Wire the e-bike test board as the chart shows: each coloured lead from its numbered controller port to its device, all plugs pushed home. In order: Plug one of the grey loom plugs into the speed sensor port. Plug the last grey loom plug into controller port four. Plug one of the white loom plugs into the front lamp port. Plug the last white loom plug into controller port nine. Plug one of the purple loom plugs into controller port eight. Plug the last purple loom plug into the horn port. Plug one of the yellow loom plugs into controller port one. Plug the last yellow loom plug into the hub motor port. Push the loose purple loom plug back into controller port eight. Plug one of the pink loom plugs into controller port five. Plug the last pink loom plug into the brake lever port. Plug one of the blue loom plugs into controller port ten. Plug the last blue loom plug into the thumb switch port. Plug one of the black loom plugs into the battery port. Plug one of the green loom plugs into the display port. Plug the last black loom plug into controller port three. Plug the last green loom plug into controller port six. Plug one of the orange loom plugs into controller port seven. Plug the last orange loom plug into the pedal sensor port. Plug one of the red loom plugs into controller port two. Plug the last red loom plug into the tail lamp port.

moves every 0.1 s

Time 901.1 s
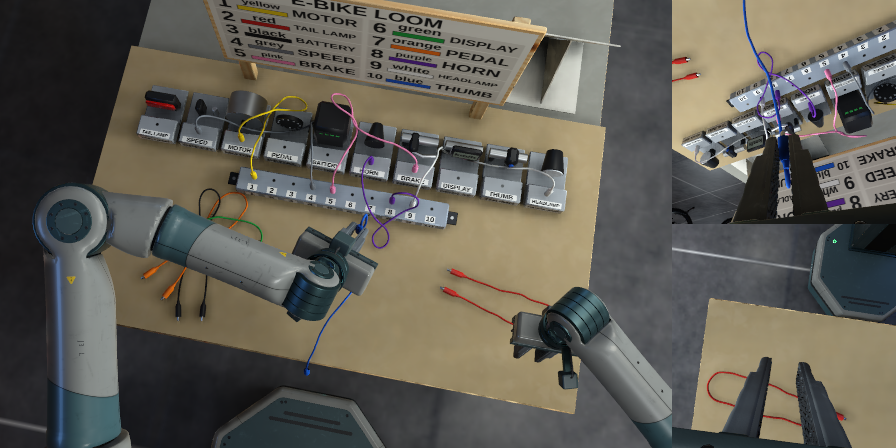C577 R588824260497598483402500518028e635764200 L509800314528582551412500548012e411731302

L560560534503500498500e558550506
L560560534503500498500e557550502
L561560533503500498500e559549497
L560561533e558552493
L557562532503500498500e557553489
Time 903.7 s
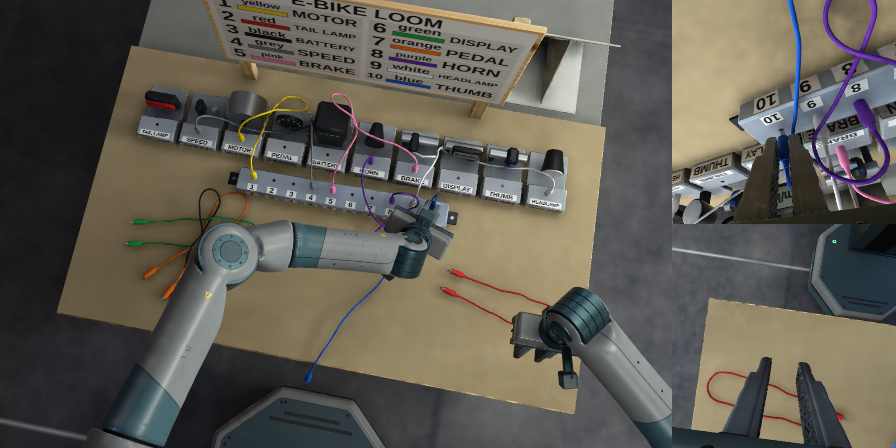C577 R588824260497598483402500518028e635765200 L551861340530579554412500548012e451776296

L498512499
L498514499
L498513499
hold
L498503500
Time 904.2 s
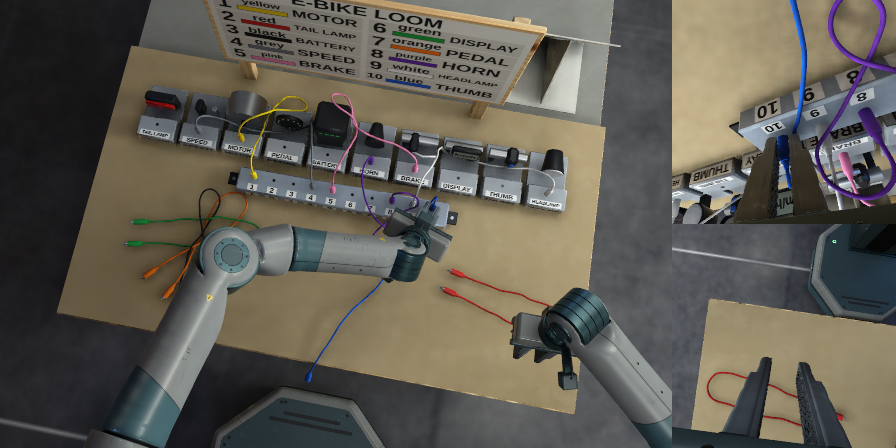C577 R588824260497598483402500518028e635765200 L551864340530578555412500548012e452779295

L498498500
L498497500
hold
hold
hold
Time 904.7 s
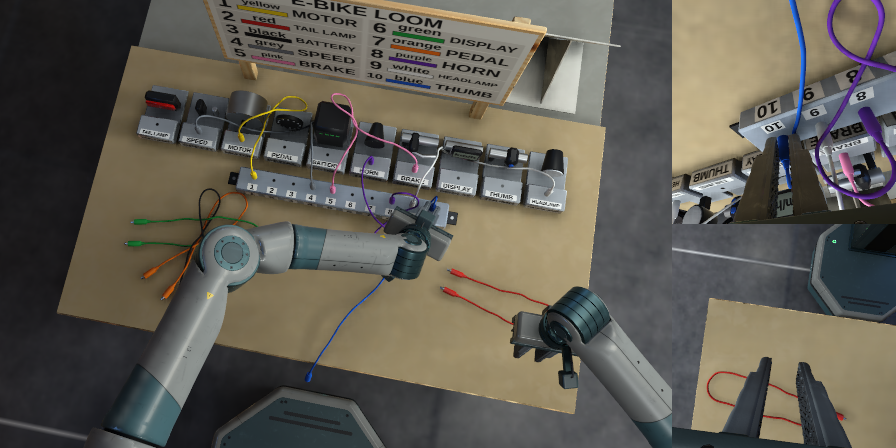C577 R588824260497598483402500518028e635765200 L551864340530579554412500548012e452778296

L498497499501500500516
hold
hold
hold
R490503498500501500500 L496491494
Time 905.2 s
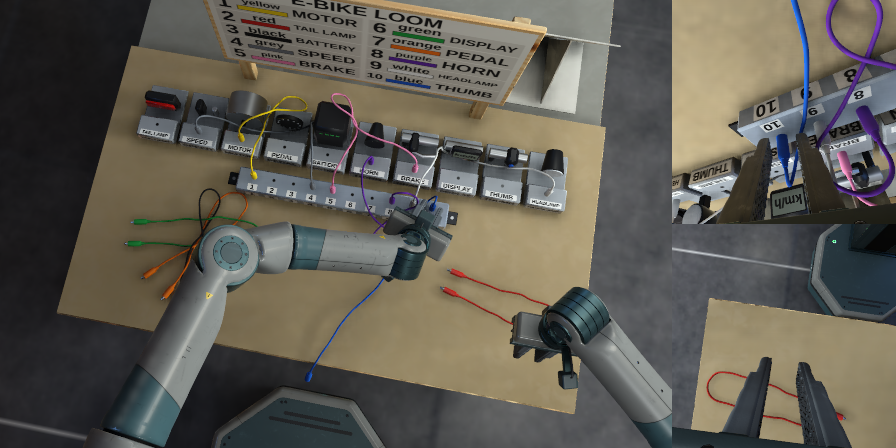C577 R588824260497598483402500518028e635765200 L550863340530578555412500548028e451778296

R473508496501502500500 L492477486e491482506
R453515494502503499500 L484461477499500500500e484470511
R437520492503503499500 L476448469498499501500e478461513
R428523492504504499500 L465443465496498502500e470457514
R424525491504505500500 L454443465494498503500e463454514
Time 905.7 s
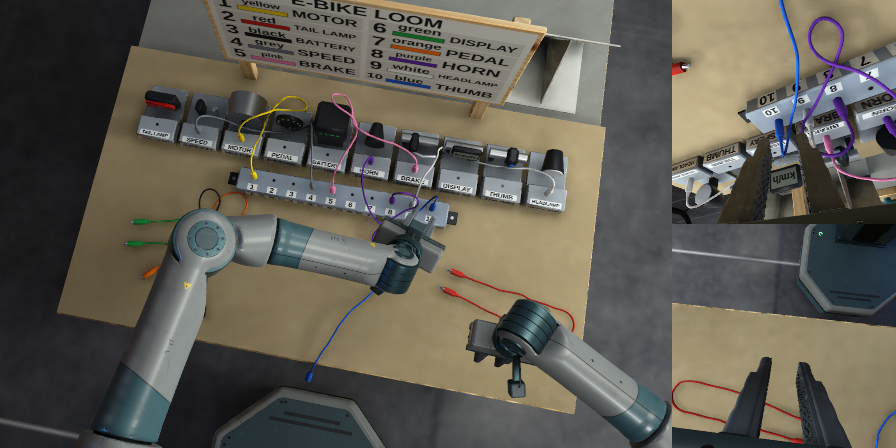C577 R568831258498599486403501523028e633768209 L543846330529580553412500547028e444767300

R423526491504506500500 L443448469492497504500
R422526490505506500500 L433456474491496505500
R422526490505506499500 L426463478489496506500e444465508
R422526490505506499500e456533560 L421469481488495507500e439468506
R422526491505506499500e448535561 L418474483487495507500e436472502
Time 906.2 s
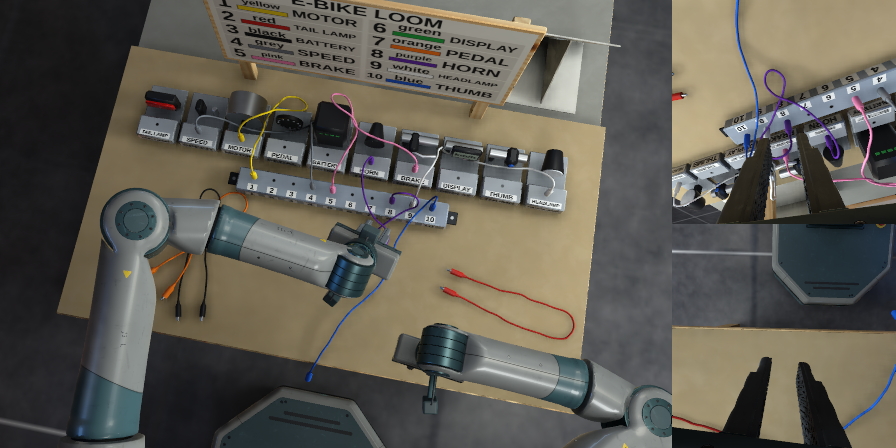C577 R540841254498600492405501530028e620781231 L519831321522587545410500543028e423751304

R423526491505507499500 L416478483487495507500e434475499
R423527490505507499500 L414484483486495507500e430482496
R423526490505507499500 L414487482486494506500e428487492
R423526490505506499500e422528552 L414491483485494506500e429490489
R423527490505506499500e418522549 L414495483485494506500e429494485
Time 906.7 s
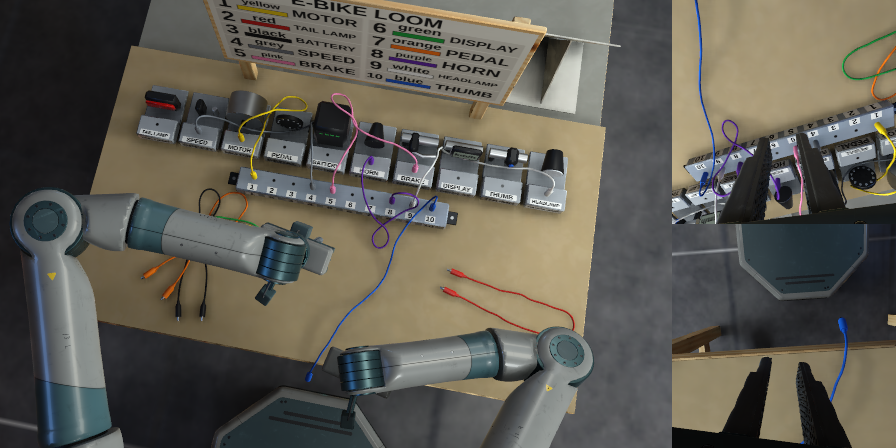C577 R506854250500600499408501540028e592796254 L482824314511595528407500536028e394743302

R426530491505505498500e419511545 L414497483484494506500e429496480
R432535492504505499500e423516532 L414499482484494506500e430500478
R445540493503504499500e439522516 L414499482485494506500e430502473
R464543495503503500500e462527501 L415500482485494505500e432503469
R481537497 L416499482485495505500
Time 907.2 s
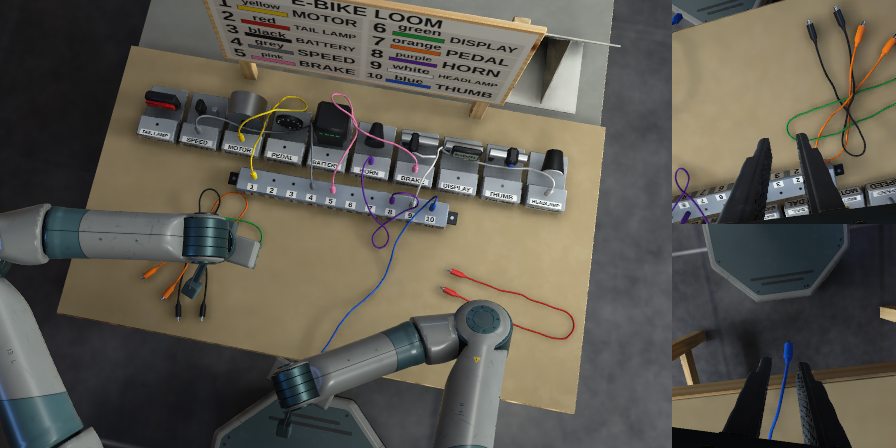C577 R483869248503600504411501545028e563804266 L447824308503600509404501528028e365742292

R493524498 L416499482486495505500
L416499482486495504500
L416500483487495504500
R501500499500500500500 L417500483488496503500e447508454
R501499499 L419500484489496503500
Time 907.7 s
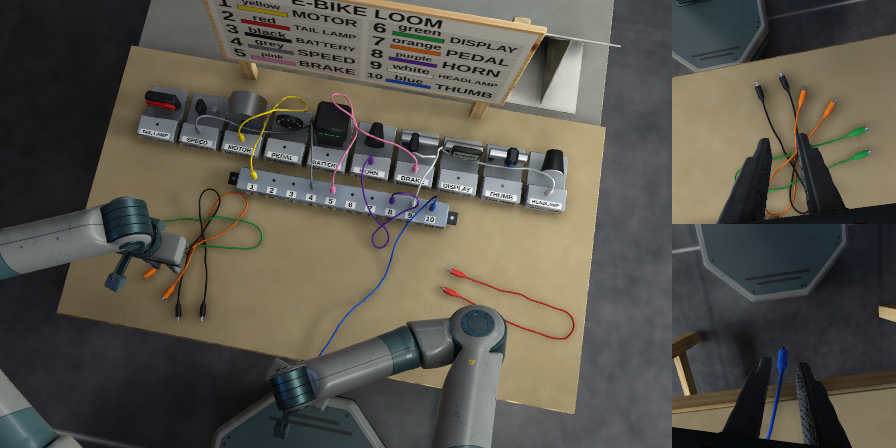C577 R481873248503600505411500545028e562808265 L414824301499600491402501522028e340745274

L426499485491497503500
L436499486493497502500
L453499489
L472499493
L488499496499500501500
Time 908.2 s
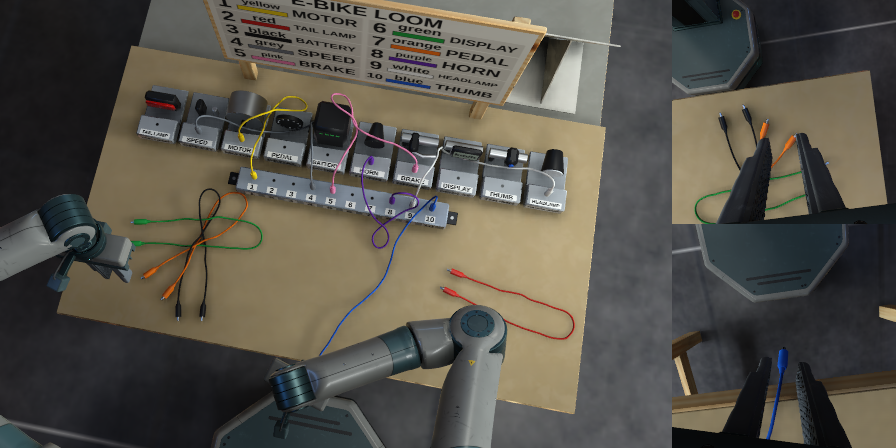C577 R481873248503600505411500545028e562807265 L392824297498599484402501519028e326748259

hold
hold
hold
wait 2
L502499499
R502500499 L503498499
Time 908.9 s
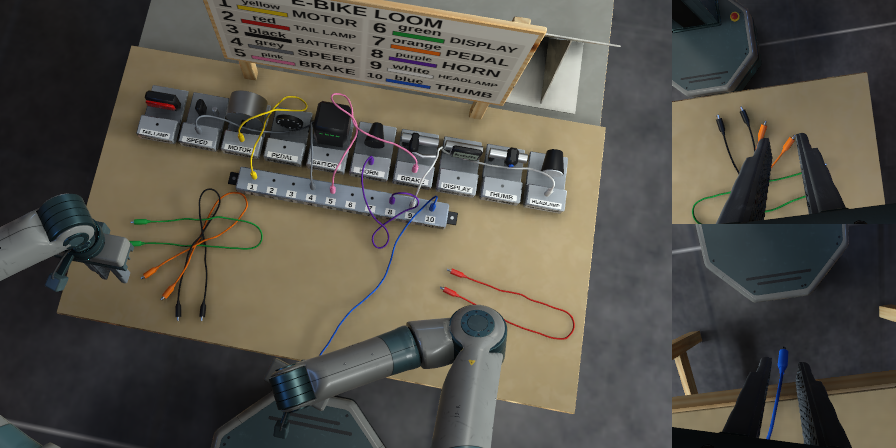C577 R482873248503600505411500545028e562807265 L392824297497599483402501519028e326749258

hold
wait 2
L501499499
hold
R500500499500500500496
R501508500500499500500
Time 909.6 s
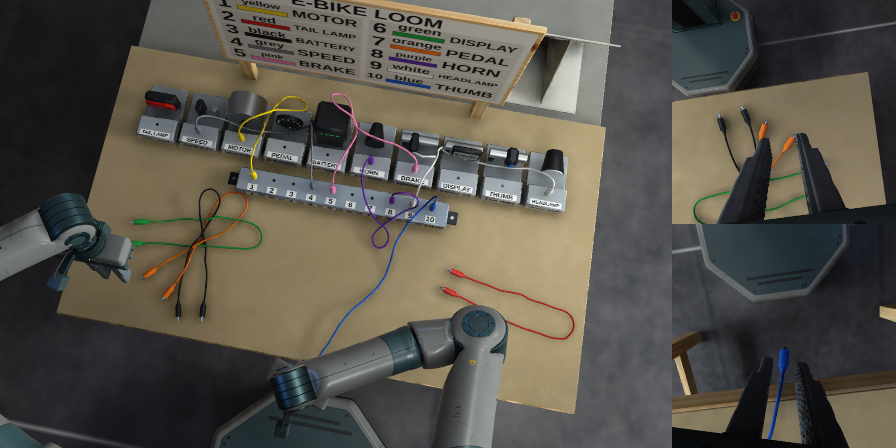C577 R482874248503600505411500545024e562807264 L392824297497599483402501519028e326749259

R501519501501498500500
R502528502
R502531502501498500500
R502528501
R502522500
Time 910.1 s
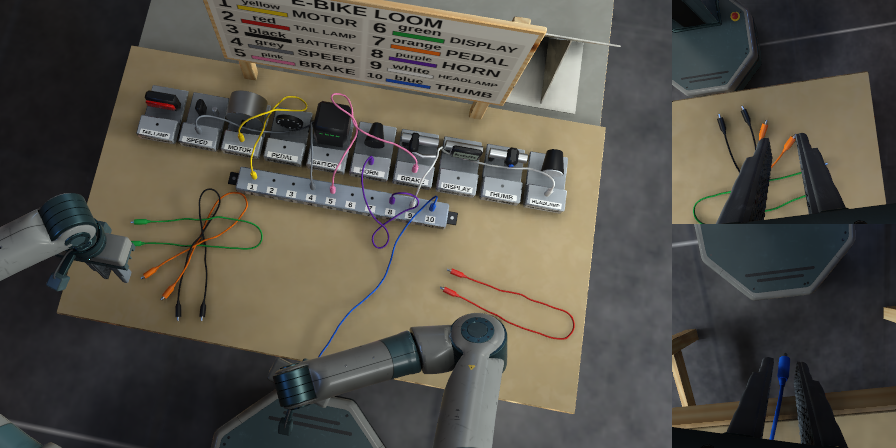C577 R482884249503600505410500543024e563812261 L392824297497599483402501519028e326749259

R501514500
hold
hold
hold
R500499499500500500476
hold
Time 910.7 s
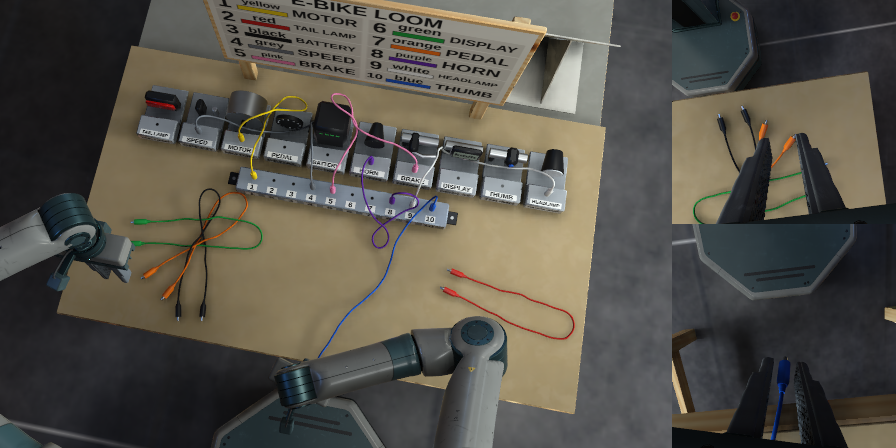C577 R482887249503600505410500543024e563814260 L392824297497599483402501519028e326749259

hold
R501499499
Re500497502
hold
hold
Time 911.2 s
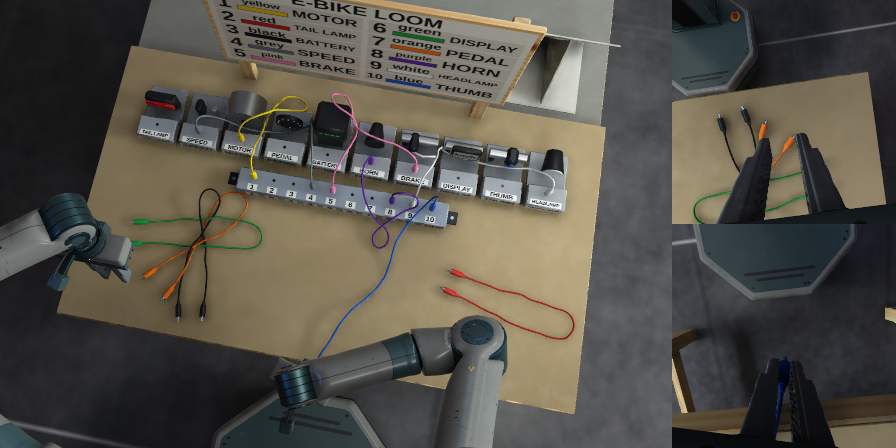C577 R482887249503600505410500543012e563813260 L392824297497599483402501519028e326749259

hold
R505483503501500500500
R510464508
R515444513503499499500e512464517
R519432516504498498500e512454521
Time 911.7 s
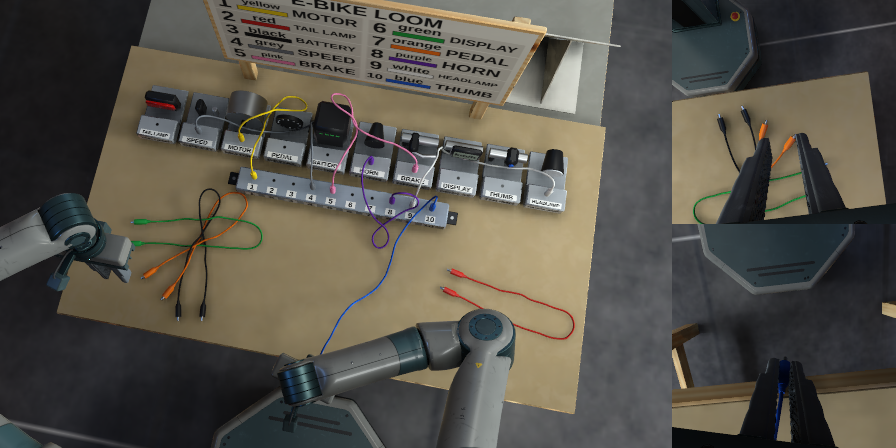C577 R485878251503600507410500543012e566808263 L392824297497599483402501519028e326749259

R523427519505497497500e514446521
R527426523506497497500e518441518
R534431531506497496500e528441511
R542440538507497496500e538443502 L501499498
R551453546507497496500
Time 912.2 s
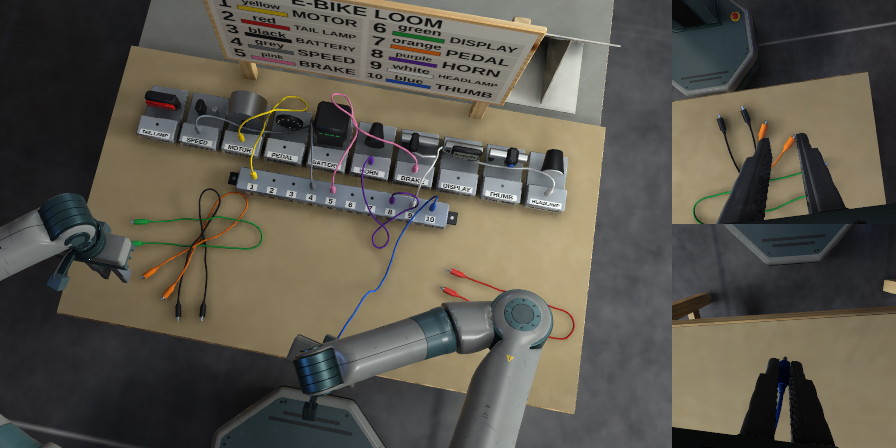C577 R498848264506598516408500539012e575786269 L392824297497599483402501519028e326749259

R557465551508497496500
R560475554509496497500
R562480556509496496500
R562483557510496497500e552475465
R563484558510496496500e547477465
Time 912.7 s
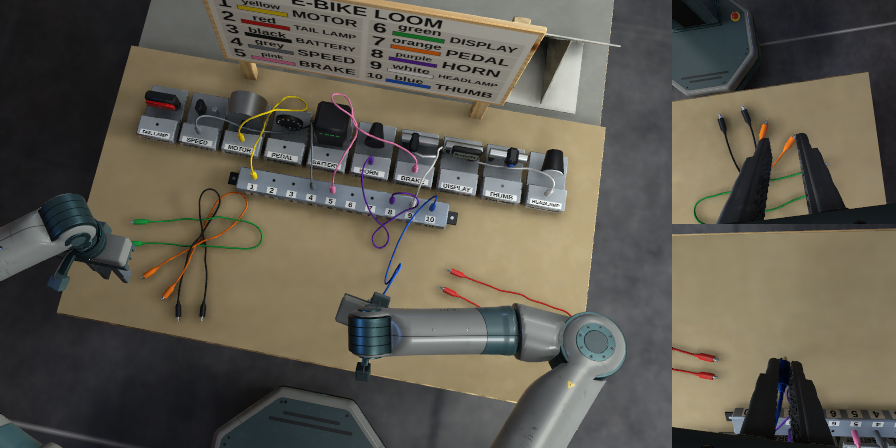C577 R521839287510596527406500534012e597771259 L393824297497599483402501519028e326749258

R563485557510496497500e541479465
R564485557510496496500
R564485557510496497500
R563485557510496497500
R563487557510496497500
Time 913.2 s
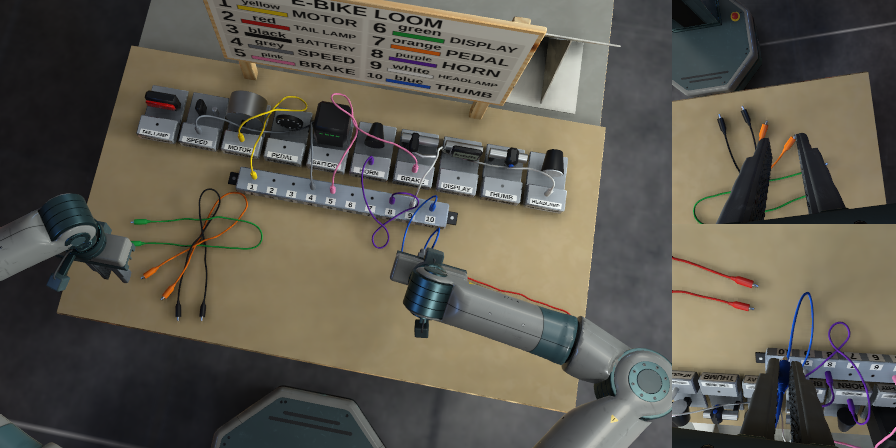C577 R546833311511591540404500528012e612765245 L392824297497599483402501519028e326749258

R563489557510496497500e520495475
R563491557510496497500e516497479
R563493557510496497500e512496484
R563496557510496498500
R563500557509497498500
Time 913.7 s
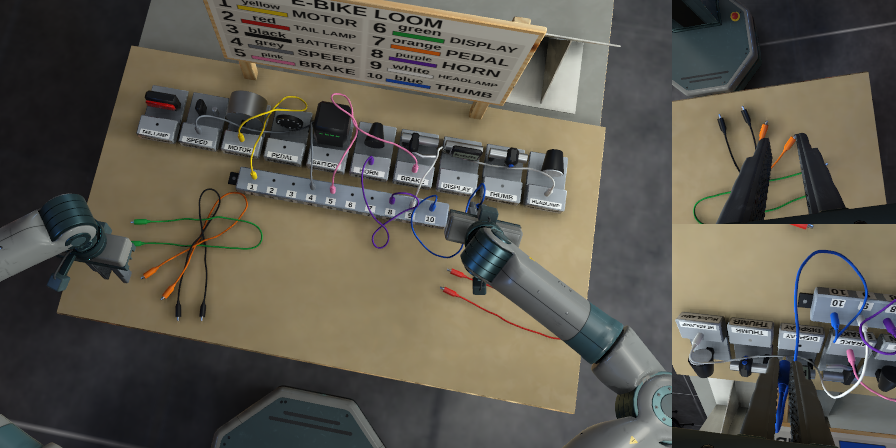C577 R571831334512585551403500523012e619763237 L393824297497599483402501519028e326749258

R561510553508497498500
R556523548508497498500
R543542537507497498500e495524503
R529557526506498499500e492530505
R514561515
